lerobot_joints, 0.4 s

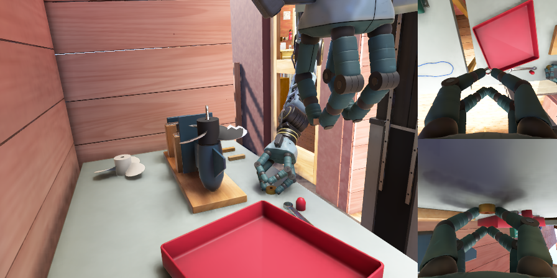R joints -28 29 -39 98 -49 -7 -34, 285 -62 27, 63 52 -58, -63 77 0, 23, tips 18 -19 130, 19 19 131, -19 7 127, -19 -7 127. L joints 37 68 -43 122 73 -96 130, 391 287 286, 0 0 -100, -10 -100 0, 6, tips 18 12 132, 19 -10 129, -19 -5 128, -19 5 128. Torso joints 839. Base. Camera 605 536 355, -26 -92 -29, -96 29 -7
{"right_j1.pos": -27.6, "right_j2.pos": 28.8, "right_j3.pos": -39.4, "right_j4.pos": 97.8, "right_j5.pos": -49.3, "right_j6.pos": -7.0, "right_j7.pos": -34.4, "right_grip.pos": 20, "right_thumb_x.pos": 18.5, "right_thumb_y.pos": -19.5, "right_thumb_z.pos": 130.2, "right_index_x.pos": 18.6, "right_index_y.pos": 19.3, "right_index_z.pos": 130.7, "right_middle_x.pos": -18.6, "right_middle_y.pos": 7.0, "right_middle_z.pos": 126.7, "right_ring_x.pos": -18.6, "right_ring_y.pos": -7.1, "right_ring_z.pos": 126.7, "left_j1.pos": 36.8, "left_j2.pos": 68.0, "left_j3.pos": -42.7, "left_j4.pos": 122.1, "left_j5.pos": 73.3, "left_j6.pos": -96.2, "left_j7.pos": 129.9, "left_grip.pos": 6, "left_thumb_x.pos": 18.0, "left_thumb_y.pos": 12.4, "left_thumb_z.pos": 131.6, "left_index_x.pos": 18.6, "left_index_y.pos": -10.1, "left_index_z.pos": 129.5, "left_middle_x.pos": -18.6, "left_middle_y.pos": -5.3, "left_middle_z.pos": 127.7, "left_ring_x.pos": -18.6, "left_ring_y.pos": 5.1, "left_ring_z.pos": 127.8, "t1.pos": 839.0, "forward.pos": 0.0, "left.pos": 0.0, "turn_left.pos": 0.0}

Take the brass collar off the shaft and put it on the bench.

{"right_j1.pos": -28.8, "right_j2.pos": 33.5, "right_j3.pos": -40.8, "right_j4.pos": 103.8, "right_j5.pos": -47.1, "right_j6.pos": -10.5, "right_j7.pos": -34.4, "right_grip.pos": 36, "right_thumb_x.pos": 18.5, "right_thumb_y.pos": -29.9, "right_thumb_z.pos": 131.2, "right_index_x.pos": 18.6, "right_index_y.pos": 30.1, "right_index_z.pos": 130.9, "right_middle_x.pos": -18.6, "right_middle_y.pos": 23.0, "right_middle_z.pos": 129.8, "right_ring_x.pos": -18.6, "right_ring_y.pos": -23.1, "right_ring_z.pos": 129.8, "left_j1.pos": 36.9, "left_j2.pos": 68.0, "left_j3.pos": -42.7, "left_j4.pos": 122.1, "left_j5.pos": 73.3, "left_j6.pos": -96.2, "left_j7.pos": 129.9, "left_grip.pos": 0, "left_thumb_x.pos": 18.1, "left_thumb_y.pos": -5.8, "left_thumb_z.pos": 123.4, "left_index_x.pos": 18.6, "left_index_y.pos": 17.6, "left_index_z.pos": 111.8, "left_middle_x.pos": -18.6, "left_middle_y.pos": 13.5, "left_middle_z.pos": 116.7, "left_ring_x.pos": -18.6, "left_ring_y.pos": -13.2, "left_ring_z.pos": 117.0, "t1.pos": 838.9, "forward.pos": 0.1, "left.pos": 0.0, "turn_left.pos": 0.0}
